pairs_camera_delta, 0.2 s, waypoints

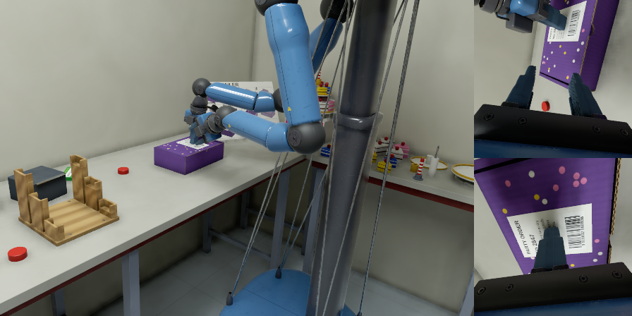R -176 -71 1565, -18 89 41, 81 37 -46, 0. L -148 -85 1399, -51 20 83, 39 92 2, 50. Camera 559, 6 -94 -34

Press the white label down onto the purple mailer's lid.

R: position x=+0 y=+2 z=+1 rotation rx=-0.1 ry=+0.0 rz=-0.2 | L: position x=-5 y=+0 z=-5 rotation rx=-0.1 ry=+0.0 rz=+0.1
